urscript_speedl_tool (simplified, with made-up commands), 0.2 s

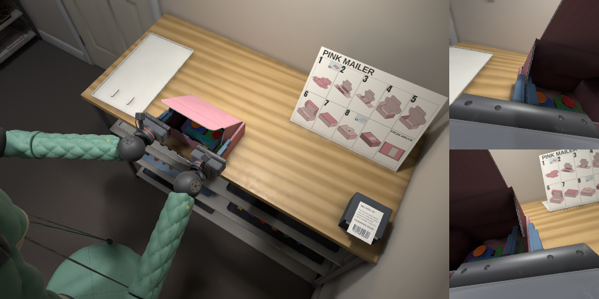R -16 989 580, 55 12 83, 83 -2 -55, 18. L -204 988 708, 57 12 81, 82 2 -57, 2. Base. Camera 1095, -1 87 48, 100 2 0

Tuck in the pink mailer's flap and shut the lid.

right: speedl(in_tool([0.001, 0.001, -0.050, 0.00, 0.00, 0.00]), a=5)
right: rq_move(213)
left: speedl(in_tool([0.000, 0.000, 0.000, 0.00, 0.00, 0.00]), a=5)
left: rq_move(255)
set_base([0.000, 0.000, 0.00])
